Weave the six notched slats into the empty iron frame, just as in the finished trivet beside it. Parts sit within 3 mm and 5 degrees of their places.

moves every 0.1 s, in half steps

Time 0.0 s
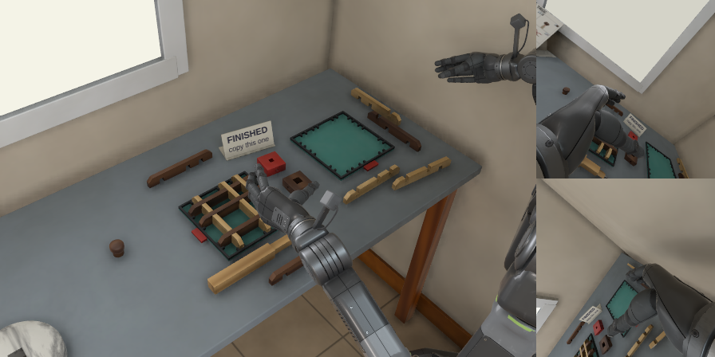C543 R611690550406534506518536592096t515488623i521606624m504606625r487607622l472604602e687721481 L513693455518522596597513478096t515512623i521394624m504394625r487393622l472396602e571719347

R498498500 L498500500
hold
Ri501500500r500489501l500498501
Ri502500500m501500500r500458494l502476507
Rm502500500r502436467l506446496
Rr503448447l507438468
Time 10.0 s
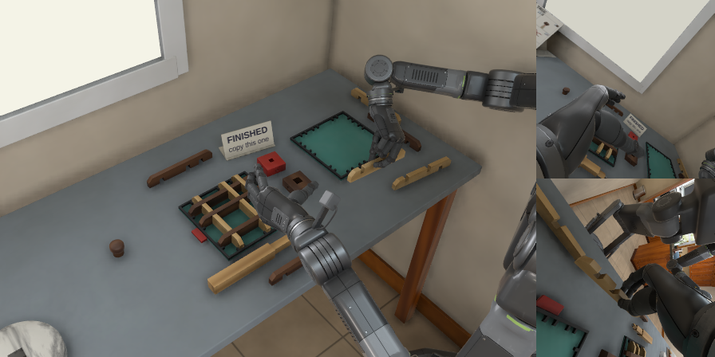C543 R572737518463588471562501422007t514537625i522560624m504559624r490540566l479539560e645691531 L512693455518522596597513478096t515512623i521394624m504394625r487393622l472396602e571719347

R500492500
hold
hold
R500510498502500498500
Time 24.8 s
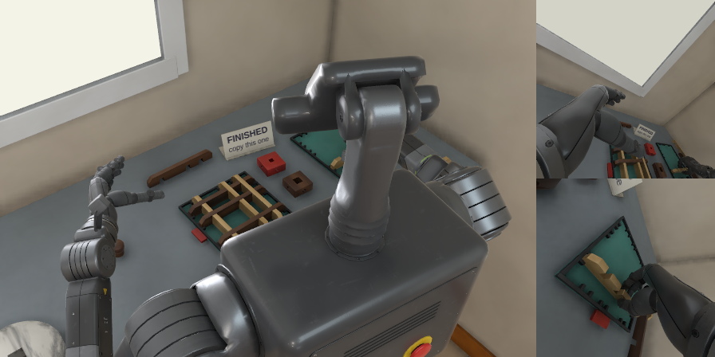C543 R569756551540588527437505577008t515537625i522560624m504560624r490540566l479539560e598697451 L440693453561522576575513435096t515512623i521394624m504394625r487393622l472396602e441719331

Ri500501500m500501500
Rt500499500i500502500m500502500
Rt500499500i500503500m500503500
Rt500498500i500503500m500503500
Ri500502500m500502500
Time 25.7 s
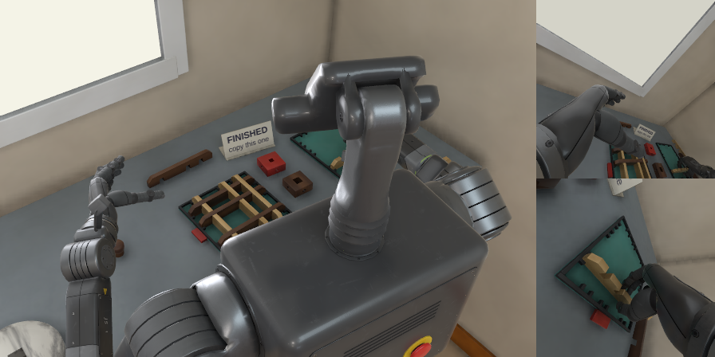C543 R569756551540588527437505577019t515530624i523563625m506563625r490540566l479539560e598697451 L440693454561522576575513435096t515512623i521394624m504394625r487393622l472396602e441719331

Ri501499500
Rm501500500
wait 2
R498480498
R497462495
R497440487504500503500
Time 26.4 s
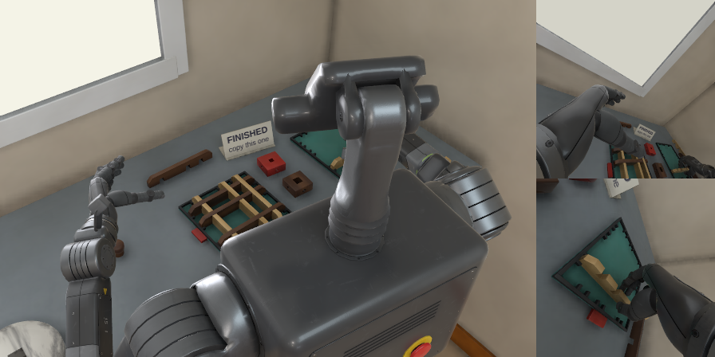C543 R569752551540588527437505577018t515530624i524563625m507563625r490540566l479539560e599697451 L440693454561522576575513435096t515512623i521394624m504394625r487393622l472396602e441719331

R492432472509498508500
R482436441518494514500
R469450412524492521500
R461466392526492524500
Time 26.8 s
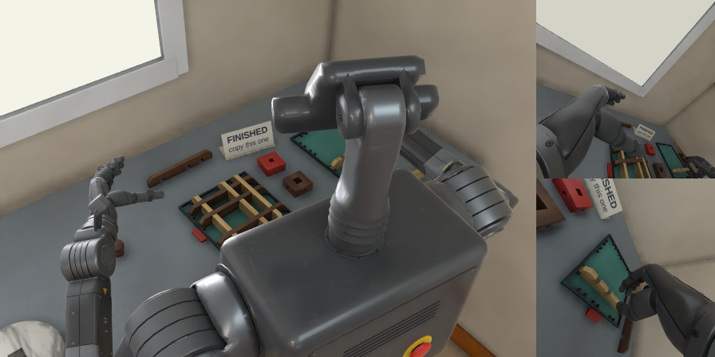C543 R565741541531587538434491575018t515530624i524563625m507563625r490540566l479539560e612698442 L440693454561522576575513435096t515512623i521394624m504394625r487393622l472396602e441719331

R458476387524492521500
R454486386521492519500
R452490388517494516500
R451494390512498513500
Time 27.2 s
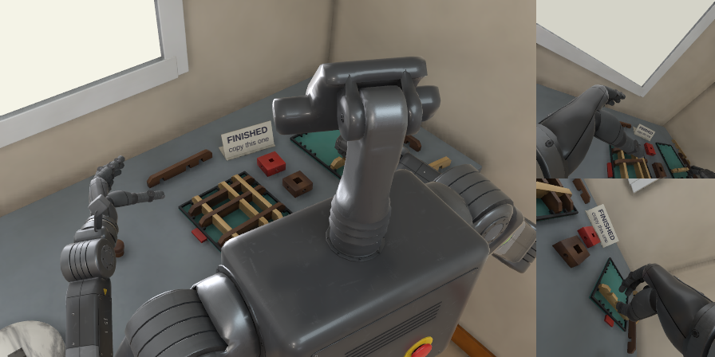C543 R556737519516584552433470568018t515530624i524563625m507563625r490540566l479539560e621705424 L440693453561522576575513435096t515512623i521394624m504394625r487393622l472396602e441719330

R451496392509498508500
R451498392
R450498396
R446500395496502497500
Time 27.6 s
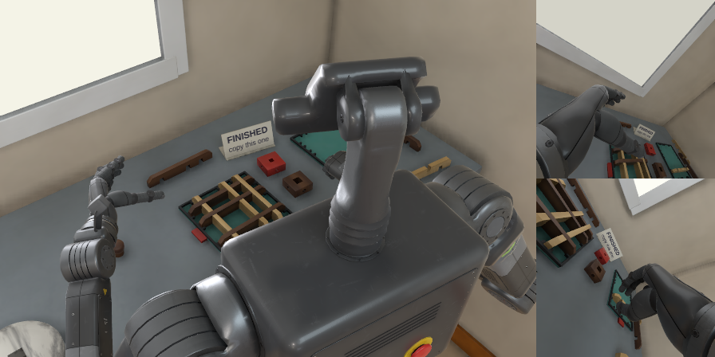C543 R546736497513582556434465567018t515530624i524563625m507563625r490540566l479539560e618713407 L440693453561522576575513435096t515512623i521394624m504394625r487393622l472396602e441719331

R446502397493504494500
R444504396488506489500
R443506400482506486500
R443508402479508483500
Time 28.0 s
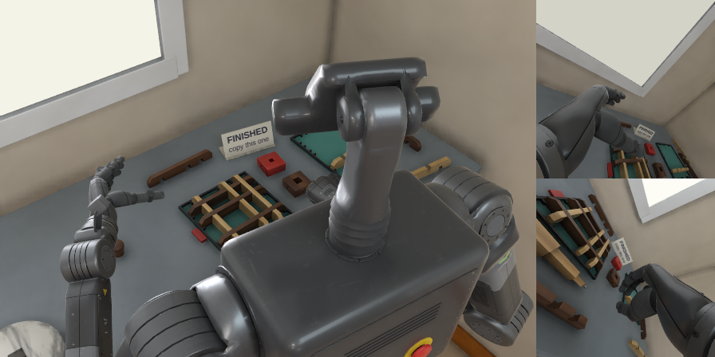C543 R536737476520585549435474571018t515530624i524563625m507563625r490540566l479539560e607720396 L440693453561522576575513435096t515512623i521394624m504394625r487393622l472396602e441719331

R442514404475508481500
R448522418476508479500e418526483
R458528436479506481500e441516508
R474532460484504487500e469508512
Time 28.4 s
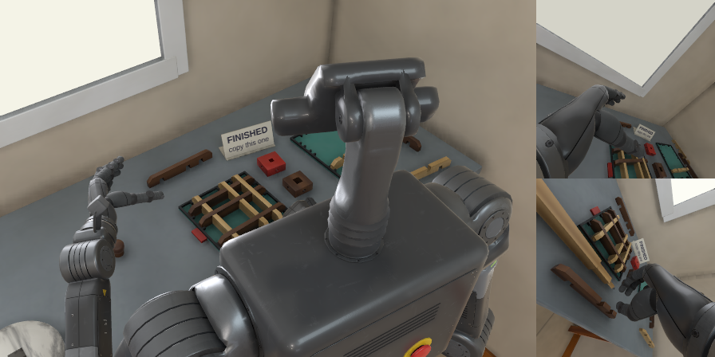C543 R526741458534588534436494577018t515530624i524563625m507563625r490540566l479539560e592726392 L440693453561522576575513435096t515512623i521394624m504394625r487393622l472396602e441719331

R488530479491504492500e485502503
R495518493495502497500
hold
hold
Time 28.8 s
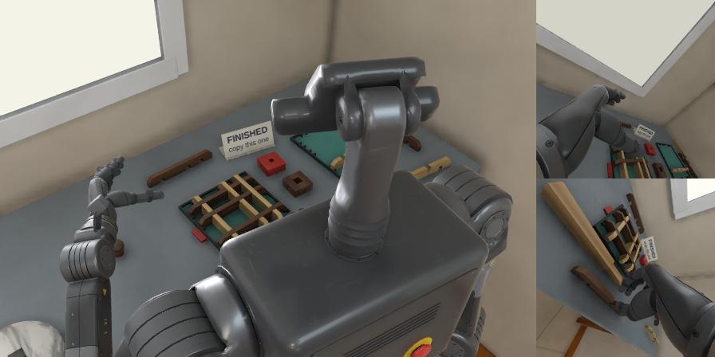C543 R524745455537588530438500578018t515530624i524563625m507563625r490540566l479539560e590726393 L440693453561522576575513435096t515512623i521394624m504394625r487393622l472396602e441719331

hold
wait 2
R501500504
hold
R501500504
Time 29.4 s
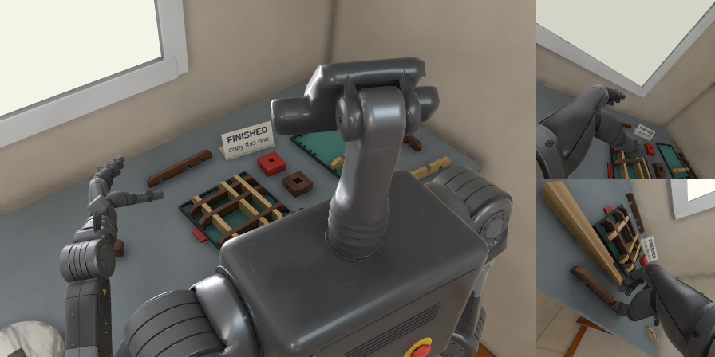C543 R524745455537588530438500578018t515530624i524563625m507563625r490540566l479539560e590726393 L440693453561522576575513435096t515512623i521394624m504394625r487393622l472396602e441719331

hold
hold
hold
R502522502t500497500i500504500m500503500
R502544502
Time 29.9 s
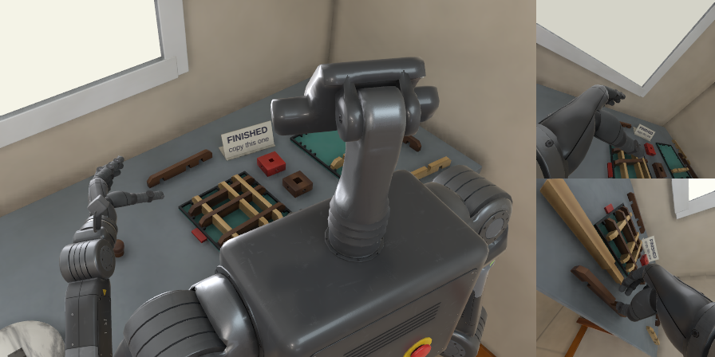C543 R524746456537588530438500578019t515530624i524564625m507564625r490540566l479539560e590726393 L440693453561522576575513435096t515512623i521394624m504394625r487393622l472396602e441719331

R504552503t500497500
R502546500
R500530500m500501500
R500518500
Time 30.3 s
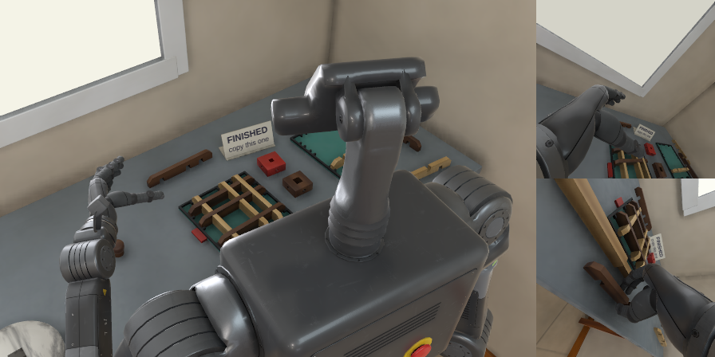C543 R525756456537588530438500578025t515527624i524567625m507567625r490540566l479539560e593725391 L440693453561522576575513435096t515512623i521394624m504394625r487393622l472396602e441719331

hold
hold
hold
Rt500507500i498497500m498496500
Ri498495499m498495499
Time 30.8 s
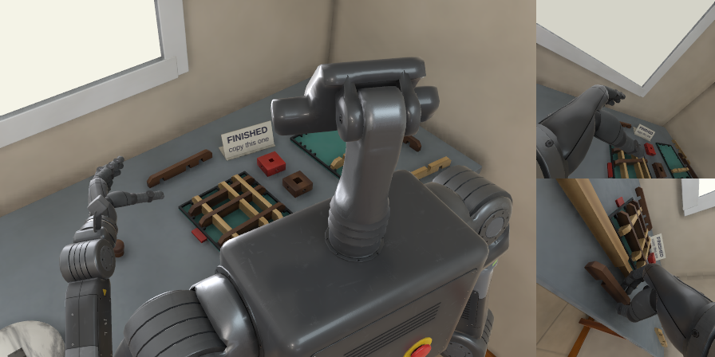C543 R525757456537588530438500578024t515528624i523566625m506566625r490540566l479539560e593725391 L440693453561522576575513435096t515512623i521394624m504394625r487393622l472396602e441719331

Rt500508500i498494499m498495499
Rt501509499i499494498m499494498
Rt502509499i500495499m499495499
Rt502510498i500495499m500495499
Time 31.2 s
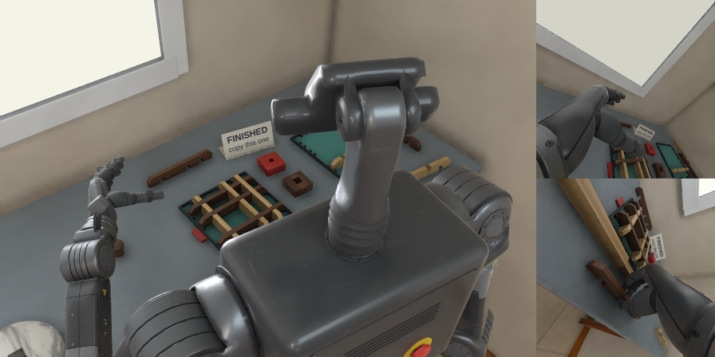C543 R525757456537588530438500578009t516537625i522560624m504560624r490540566l479539560e593725391 L440693453561522576575513435096t515512623i521394624m504394625r487393622l472396602e441719331

Rt501512497m500495499
R500500502t501514496m500494498
hold
Rt500514496
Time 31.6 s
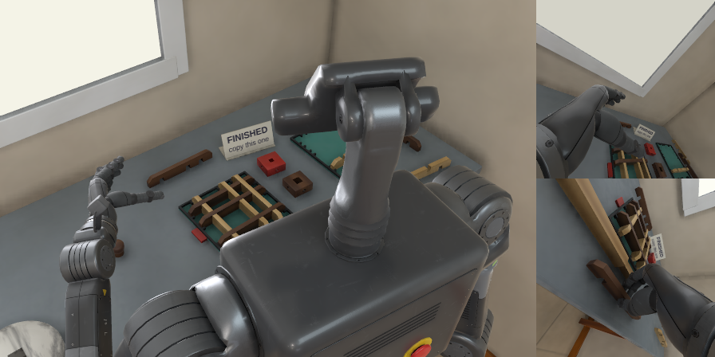C543 R525756456537588530437500578007t515538625i522561625m503560624r490540566l479539560e593725391 L440693453561522576575513435096t515512623i521394624m504394625r487393622l472396602e441719331

hold
Rt499515495
hold
R500490502
R500470502
R500440502
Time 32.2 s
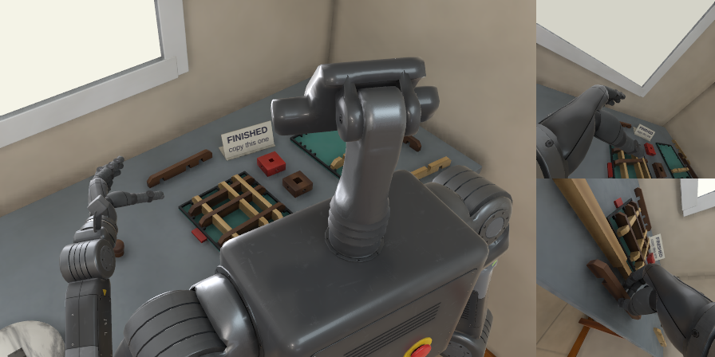C543 R525754456537588530437500578007t515538625i522561625m503560625r490540566l479539560e592726391 L440693453561522576575513435096t515512623i521394624m504394625r487393622l472396602e441719331

R500414500
R502408500e479504530
R502424500e484502540
R502452502
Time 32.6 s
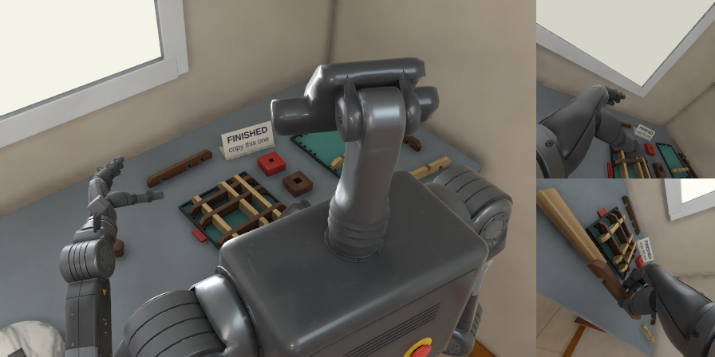C543 R525738456537588530437500578007t515538625i522561625m503560625r490540566l479539560e589726396 L440693453561522576575513435096t515512623i521394624m504394625r487393622l472396602e441719331

hold
hold
hold
hold
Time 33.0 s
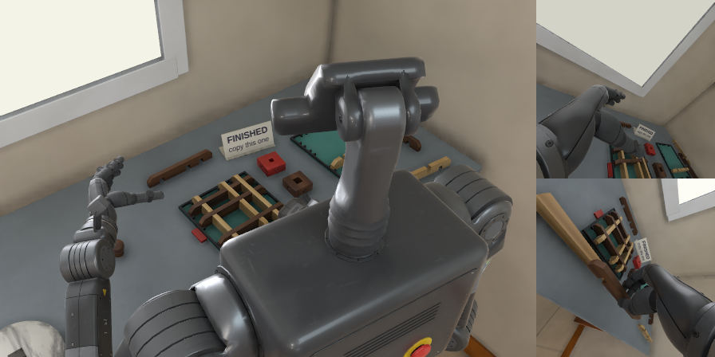C543 R525735456537588530437500578007t515538625i522561625m503560625r490540566l479539560e588726398 L440693453561522576575513435096t515512623i521394624m504394625r487393622l472396602e441719331

B504499503
R500498502 B516496511
B532492522
B543490529
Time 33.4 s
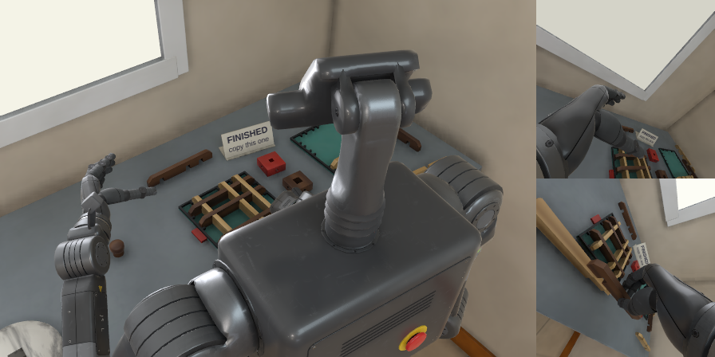C543 R519735463536588532434500575007t515538625i522561625m503560625r490540566l479539560e584726406 L434692456558522579578514439096t515512623i521394624m504394625r487393622l472396602e440719334

B545490531
B538492526
B523495516
hold
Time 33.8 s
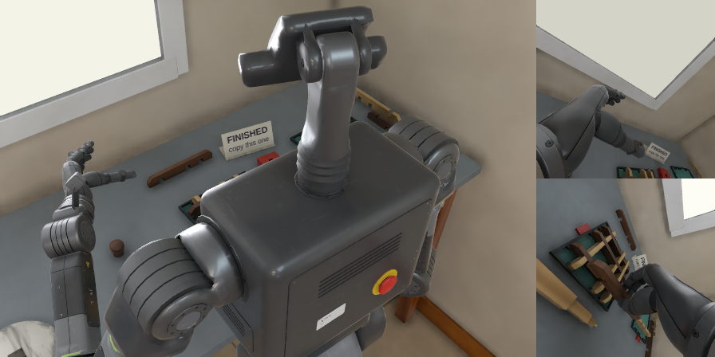C543 R507736478534588532430501571007t515538625i522561625m503560625r490540566l479539560e576726425 L423694467553523582582512443096t515512623i521394624m504394625r487393622l472396602e437719343

hold
R504496491502500502500
hold
hold
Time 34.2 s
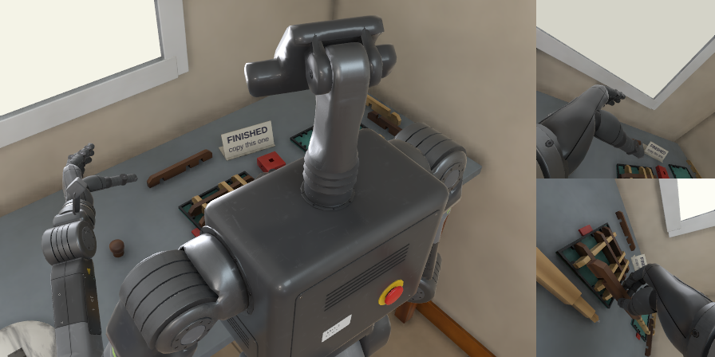C543 R508735475533588534430499571007t515538625i522561625m503560625r490540566l479539560e577726424 L424693463553522582582513444096t515512623i521394624m504394625r487393622l472396602e438719342

hold
hold
hold
hold
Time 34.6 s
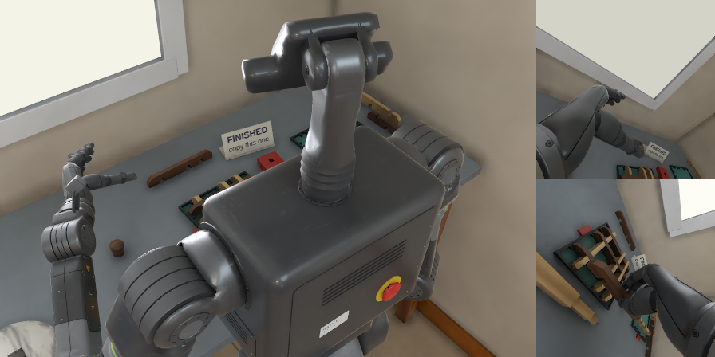C543 R508735476533588533430500571007t515538625i522561625m503560625r490540566l479539560e577726425 L423693465553522582582513444096t515512623i521394624m504394625r487393622l472396602e438719343

R505494513500496500500
R512490533498492500500
R519484555496486499500
R524482570496476497500
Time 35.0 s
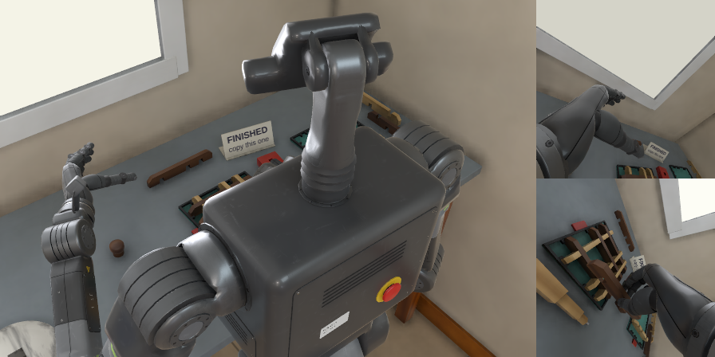C543 R510733483531589534425501566007t515538625i522561625m503560625r490540566l479539560e579725429 L423693464553522582582513444096t515512623i521394624m504394625r487393622l472396602e438719343

R531480588495468497500
R537480599495460497500
R542482603494454499500
R544486603494450501500
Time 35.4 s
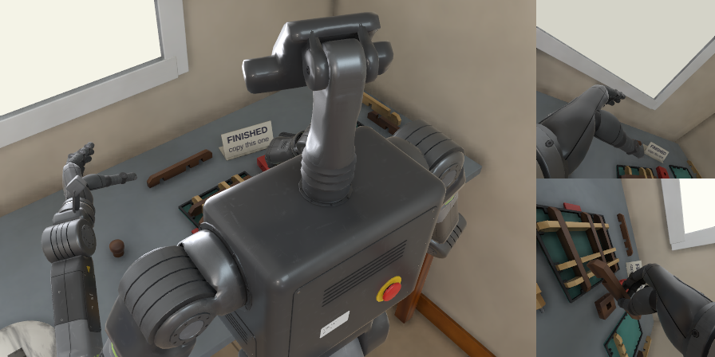C543 R517730503523589539409505541007t515538625i522561625m503560625r490540566l479539560e591718445 L423693465553522582582513444096t515512623i521394624m504394625r487393622l472396602e438719343

R547490600496450501500
R551492600496446501500
R555496597498442502500e567424553
R559500598499442504500e548430547
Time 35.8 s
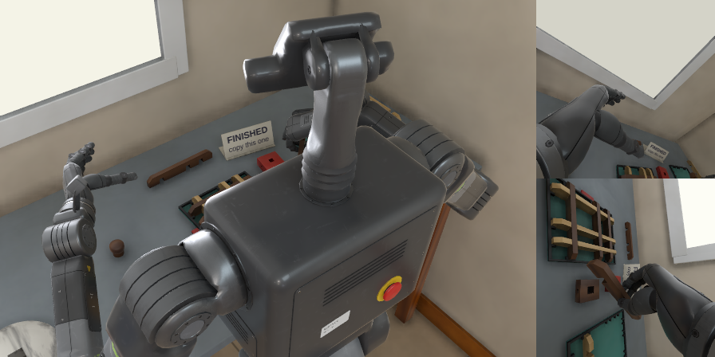C543 R527729524507590543400506504007t515538625i522561625m503560625r490540566l479539560e606703458 L424693465553522582582513444096t515512623i521394624m504394625r487393622l472396602e438719343

R561506592499440504500e526444542
R563510589501440504500e503456546
R561514580503438505500e482472547
R560518574505440505500
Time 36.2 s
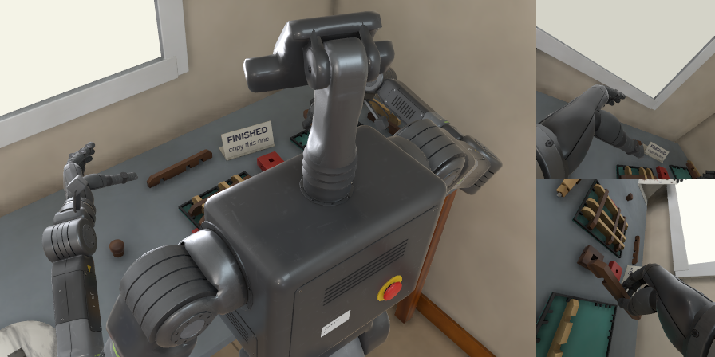C543 R539731542486590542407503462007t515538625i522561625m503560625r490540566l479539560e607694467 L424693465553522582582513444096t515512623i521394624m504394625r487393622l472396602e438719343

R555520562505446503500
R547520551506454501500
R532520533504466501500
R520522521504478501500
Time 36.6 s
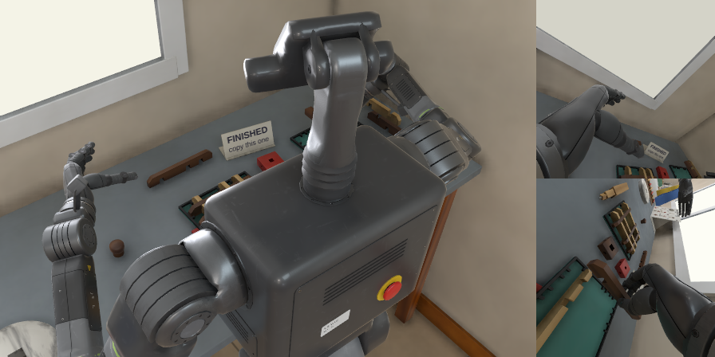C543 R547736551472588538422502437007t515538625i522561625m503560625r490540566l479539560e599690477 L424693465553522582582513444096t515512623i521394624m504394625r487393622l472396602e438719343

R511534508502490498500
R504546501500496498500
R500544498
R500530500
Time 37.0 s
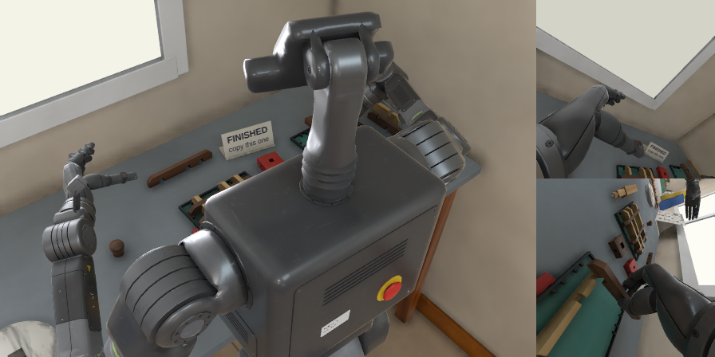C543 R548744552471588537424502435007t515538625i522561625m503560625r490540566l479539560e594691479 L424693465553522582582513444096t515512623i521394624m504394625r487393622l472396602e438719343

R498516500
hold
hold
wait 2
R500496498
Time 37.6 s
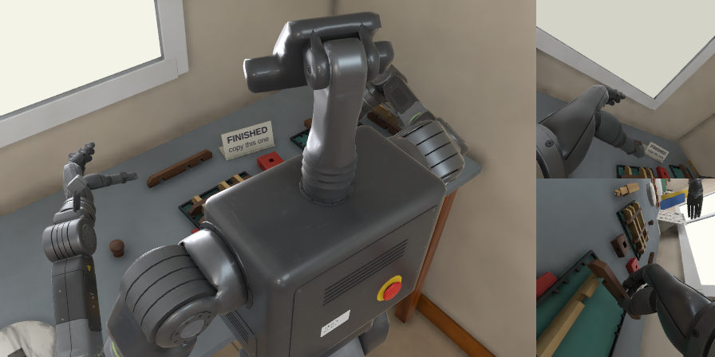C543 R548746552471588537424503435007t515538625i522561625m503560625r490540566l479539560e593691479 L424693465553522582582513444096t515512623i521394624m504394625r487393622l472396602e438719343

R499494496
hold
hold
hold
R494498501500498500500
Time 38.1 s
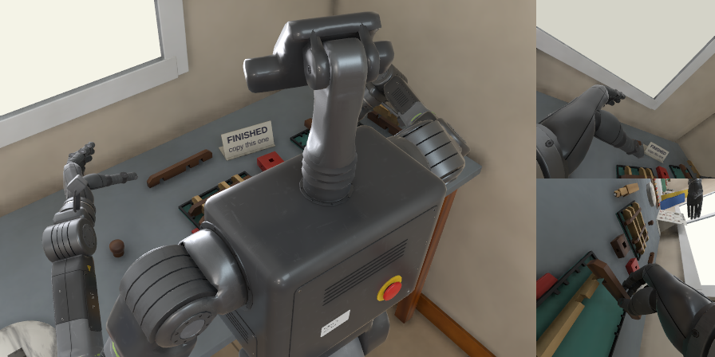C543 R548746552471588537424503435007t515538625i522561625m503560625r490540566l479539560e594691479 L424693465553522582582513444096t515512623i521394624m504394625r487393622l472396602e438719343

R491500502
R492504500500498500500
R496508499
R498510498
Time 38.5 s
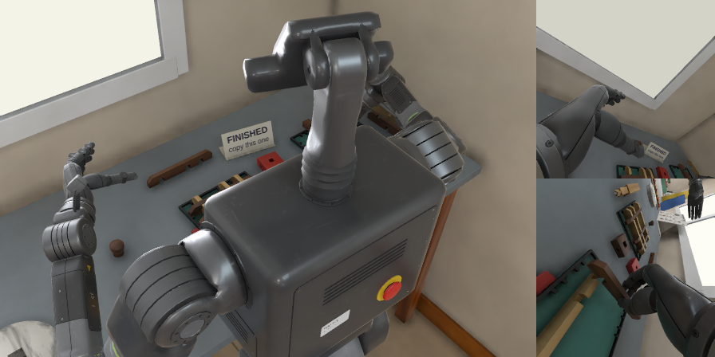C543 R547747552471588537425503434007t515538625i522561625m503560625r490540566l479539560e592691480 L424693465553522582582513444096t515512623i521394624m504394625r487393622l472396602e438719343

R498512498
R498516498
R498516500
R498514500
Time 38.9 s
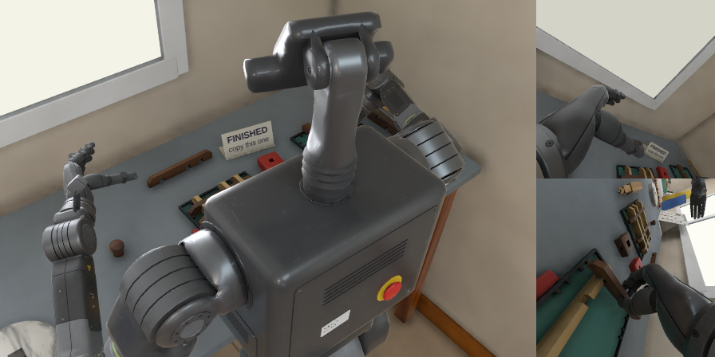C543 R547750552471588537425503434007t515538625i522561625m503560625r490540566l479539560e590692480 L424693465553522582582513444096t515512623i521394624m504394625r487393622l472396602e438719343

R498512498
R498510498
R500508498
R498506498
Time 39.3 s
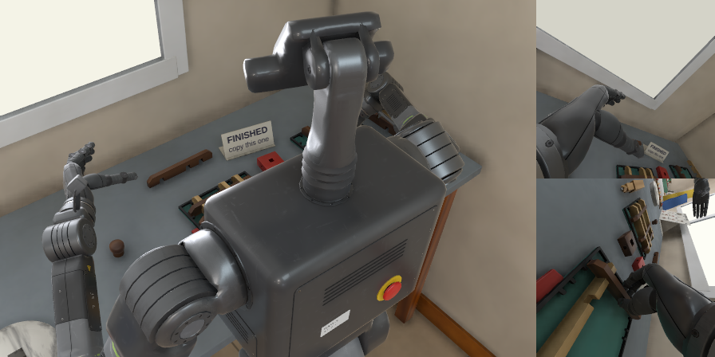C543 R547753552471588537425503434007t515538625i522561625m503560625r490540566l479539560e589692480 L424693465553522582582513444096t515512623i521394624m504394625r487393622l472396602e438719343

R498506498
R498506498
R500506498
hold
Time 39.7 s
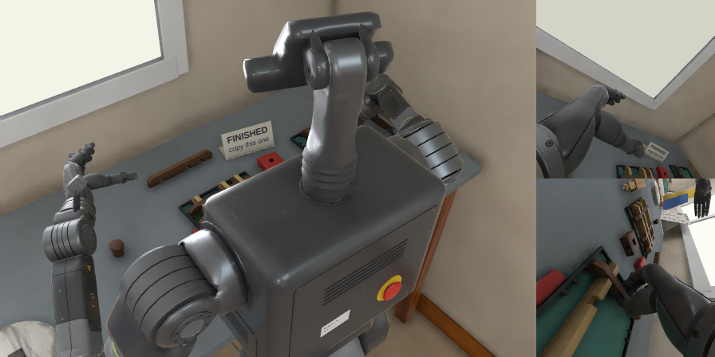C543 R547755552471588537425503434007t515538625i522561625m503560625r490540566l479539560e588693480 L424693465553522582582513444096t515512623i521394624m504394625r487393622l472396602e438719343

hold
hold
Rt499503499i500497499m500497499
Rt501500500i500499500m500499500
Rt500499500i500501500m500501500
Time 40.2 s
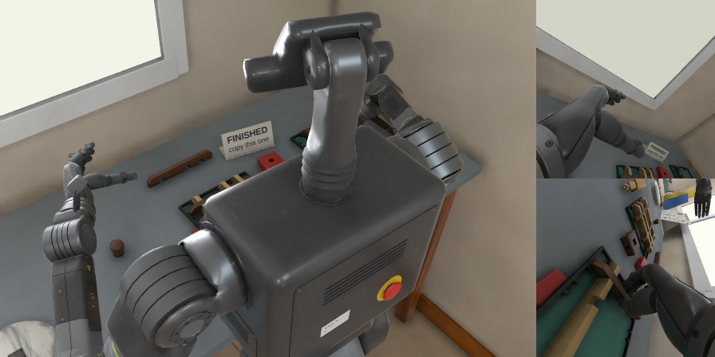C543 R547755552471588537425503434009t515537625i522561625m503560625r490540566l479539560e588693480 L424693465553522582582513444096t515512623i521394624m504394625r487393622l472396602e438719343

Rt500499500i500502500m500502500
Rt500499500i500503500m500503500
Rt500498500i500503500m500503500
Rt500497500
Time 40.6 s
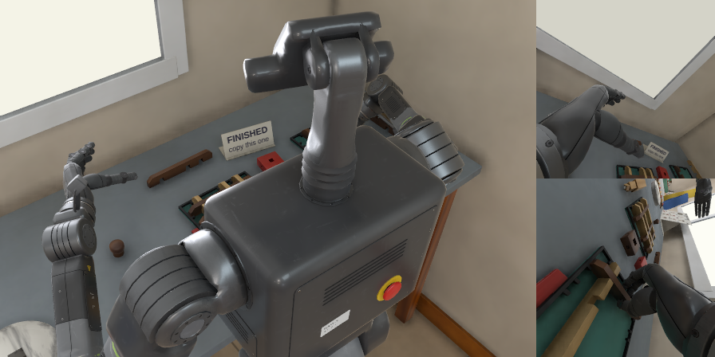C543 R547755552471588537425503434014t515535625i522565625m503564625r490540566l479539560e588693480 L424693465553522582582513444096t515512623i521394624m504394625r487393622l472396602e438719343

Rt500494499m501501500
Ri501500500m502500500
Rt500497499i501498500m503499500
hold
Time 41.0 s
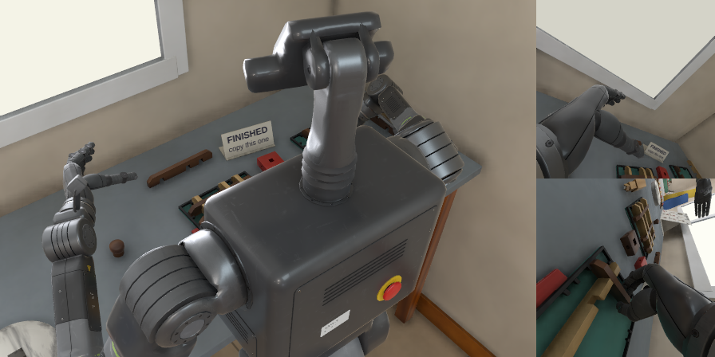C543 R547755552471588537425503434019t515530624i523564625m505564625r490540566l479539560e588693480 L424693465553522582582513444096t515512623i521394624m504394625r487393622l472396602e438719343

Ri501498500
hold
hold
R498480498
R500462498500502500500
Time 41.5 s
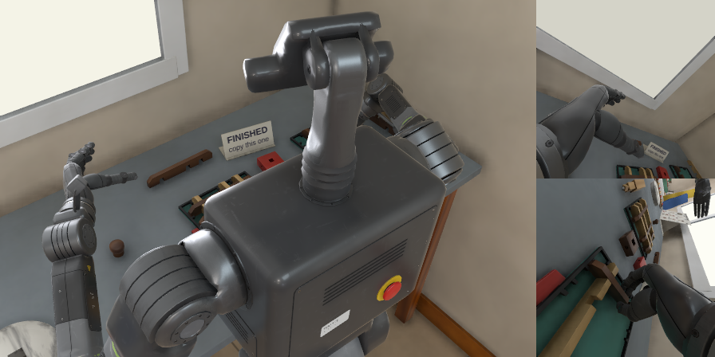C543 R547753552471588537425503434018t515530624i524563625m506563625r490540566l479539560e588693480 L424693465553522582582513444096t515512623i521394624m504394625r487393622l472396602e438719343

R504442499498510502500
R509436496493520503500
R520440494489538502500
R526454493485552503500
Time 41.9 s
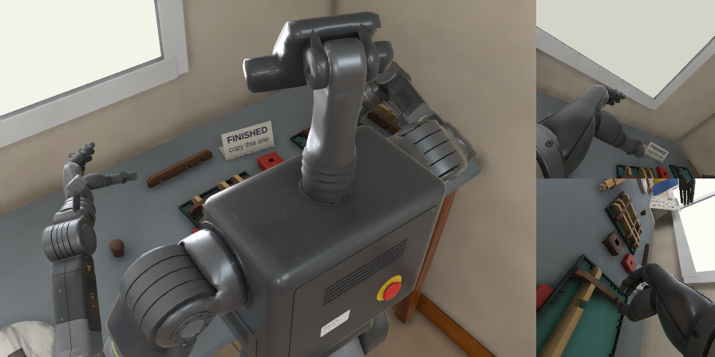C543 R550743552476590537416500446018t515530624i524563625m506563625r490540566l479539560e597692476 L424693465553522582582513444096t515512623i521394624m504394625r487393622l472396602e438719343

R530466492485560505500
R530474492487562505500
R530480492489562506500e559496451
R528482494491564506500
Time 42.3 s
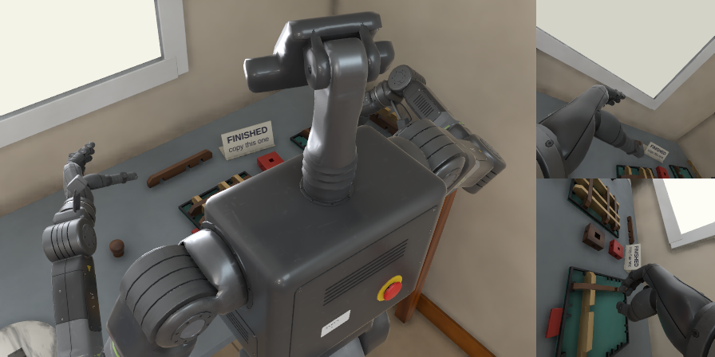C543 R557737550490593536401492492018t515530624i524563625m506563625r490540566l479539560e609693467 L424693465553522582582513444096t515512623i521394624m504394625r487393622l472396602e437719343

R528484492493564507500
R526488491494564507500
R528490492498564508500
R526490491501564506500
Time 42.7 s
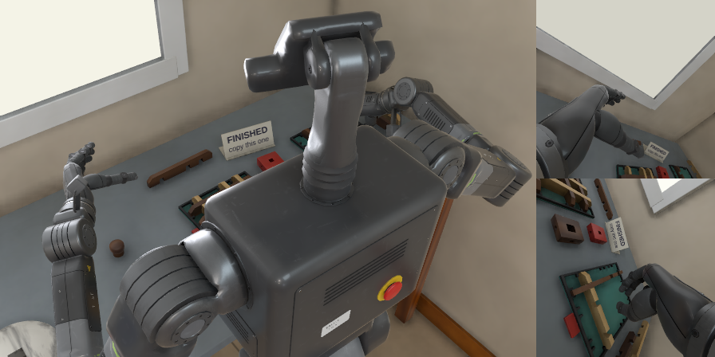C543 R564735549501594535407488536018t515530624i524563625m506563625r490540566l479539560e618692457 L424693465553522582582513444096t515512623i521394624m504394625r487393622l472396602e437719343

R526492491500564508500e514522452
R526492491502564509500e494542452
R526494491502564509500e476558450
R524494491505562507500e459566453
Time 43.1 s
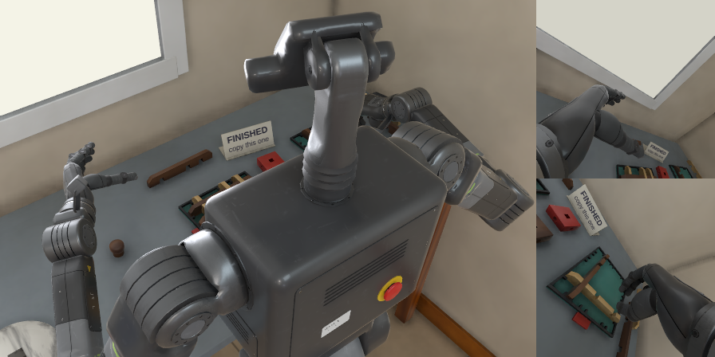C543 R570734547511594534433482572018t515530624i524563625m506563625r490540566l479539560e618699448 L424693465553522582582513444096t515512623i521394624m504394625r487393622l472396602e438719343

R524496491507564507500
R524498491509564508500
R524498491508564510500
R524498491510564510500
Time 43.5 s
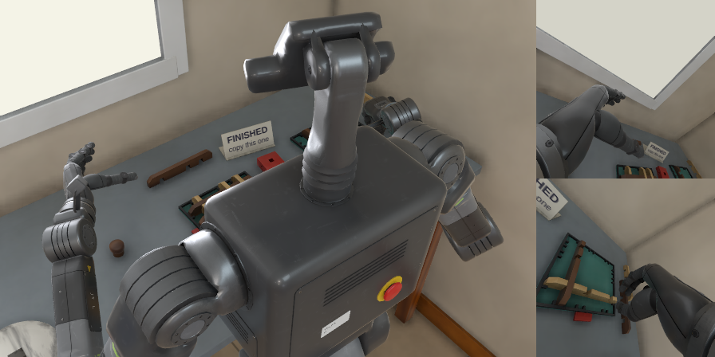C543 R576733545519593533471474592018t515530624i524563625m506563625r490540566l479539560e606712439 L424693465553522582582513444096t515512623i521394624m504394625r487393622l472396602e438719343

R523498488512564511500
R523500488512562509500
R520500490512562509500
R520502490514562509500
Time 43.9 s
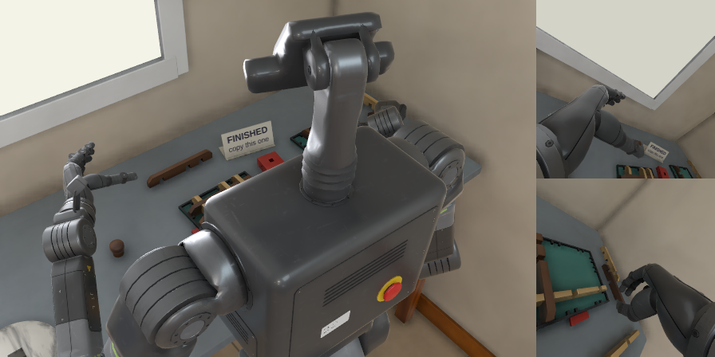C543 R582733543526591532515464592018t515530624i524563625m506563625r490540566l479539560e587722434 L424693465553522582582513444096t515512623i521394624m504394625r487393622l472396602e438719343

R520502490516560511500e423520498
R520504490516560511500e450510506
R520502490516560511500e472502517
R520504490518562512500e479498522
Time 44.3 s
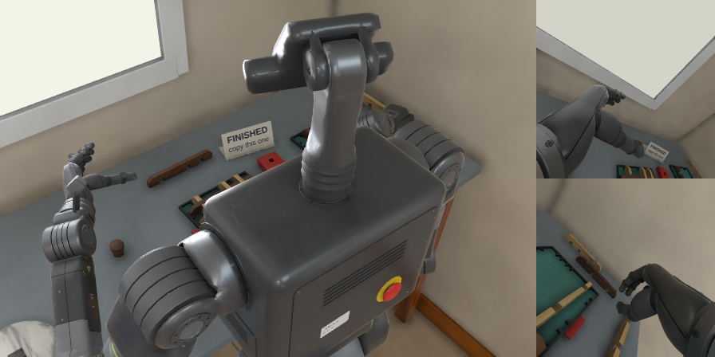C543 R587733541531590530554457572018t515530624i524563625m506563625r490540566l479539560e576725434 L424693465553522582582513444096t515512623i521394624m504394625r487393622l472396602e438719343

R522504490520560512500e484496527
R522504490520560512500e490494531
R520502490520558512500e479494532
R523502488522558513500e466494534
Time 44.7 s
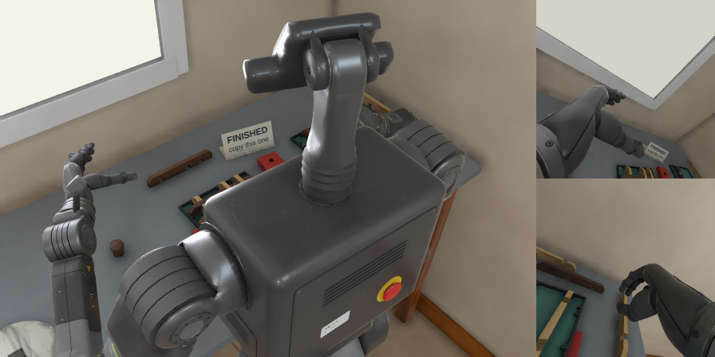C543 R592734539536589529581455537018t515530624i524563625m506563625r490540566l479539560e573724440 L424693465553522582582513444096t515512623i521394624m504394625r487393622l472396602e438719343

R521506488521560515500e474490536
R521506488521558515500e478488538
R523504488522558513500e470488539
R523506486524558513500e462488537
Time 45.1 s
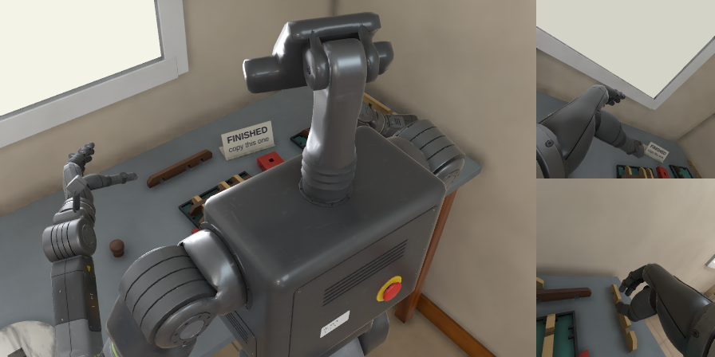C543 R597735536539588528592461494018t515530624i524563625m506563625r490540566l479539560e567722447 L424693465553522582582513444096t515512623i521394624m504394625r487393622l472396602e438719343

R521506486523558515500
R521508486523558515500
R521510488523558515500
R521512486523556515500e465478540
